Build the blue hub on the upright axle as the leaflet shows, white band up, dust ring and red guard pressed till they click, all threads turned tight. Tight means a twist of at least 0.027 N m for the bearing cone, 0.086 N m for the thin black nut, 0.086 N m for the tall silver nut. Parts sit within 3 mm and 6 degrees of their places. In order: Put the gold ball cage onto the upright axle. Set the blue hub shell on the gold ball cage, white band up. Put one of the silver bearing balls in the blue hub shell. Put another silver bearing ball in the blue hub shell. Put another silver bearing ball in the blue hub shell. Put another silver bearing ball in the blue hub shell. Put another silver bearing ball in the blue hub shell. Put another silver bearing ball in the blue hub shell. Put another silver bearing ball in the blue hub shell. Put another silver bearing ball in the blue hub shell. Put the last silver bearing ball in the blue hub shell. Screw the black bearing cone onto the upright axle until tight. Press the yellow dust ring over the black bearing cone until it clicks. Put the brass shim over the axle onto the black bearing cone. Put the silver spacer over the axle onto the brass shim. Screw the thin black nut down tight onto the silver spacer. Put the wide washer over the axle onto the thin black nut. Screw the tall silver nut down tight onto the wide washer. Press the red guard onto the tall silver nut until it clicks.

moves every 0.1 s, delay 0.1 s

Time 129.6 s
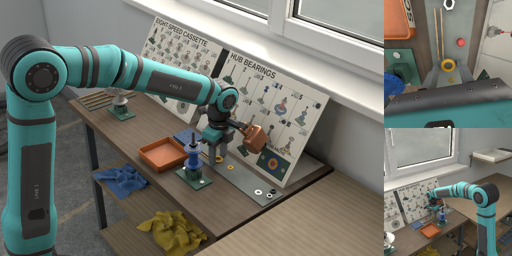C533 R518722539500600500565500576045

R499499500500500500460
R499499500500500500462
hold
hold
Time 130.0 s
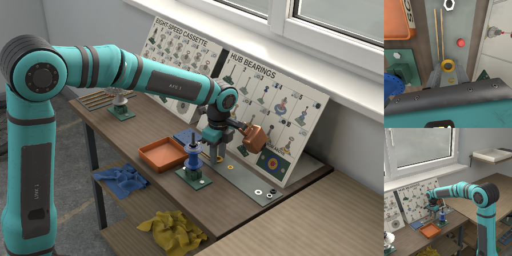C533 R518722539500600500565500576032

hold
R499485499500498500500
R499470498500494499500
R497450497500484499500
R494437494500473500500
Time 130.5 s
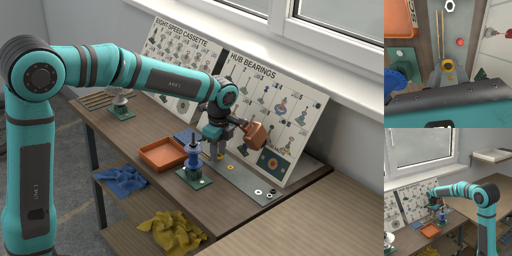C533 R518718539500600500562500578032

R490429491500460500500
R486427486500451500500
R480428479500446500500
R473433473500445500500
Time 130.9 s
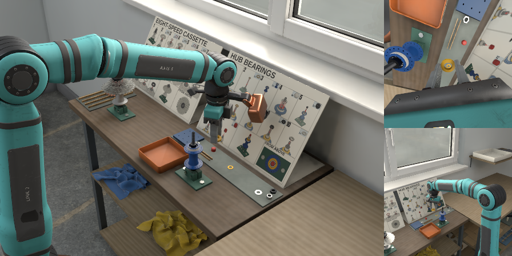C533 R515698536500600500527500596032

R465443465500449500500
R460455460500456500500
R461473460500468500500
R466489465499480500500
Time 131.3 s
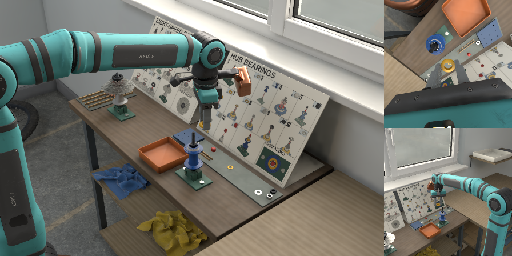C533 R505681526501600501475500597032

R477498477
R487501487499495501500
hold
hold
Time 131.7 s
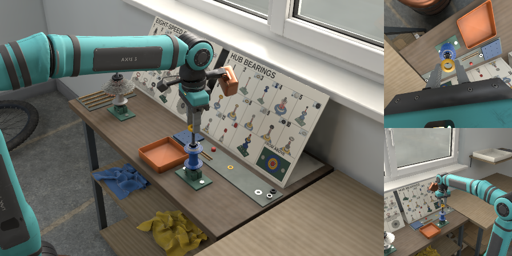C533 R498680519500600500463500593032

R499499499500500500500
hold
R499499500
R499503500
R499507500
R499511500
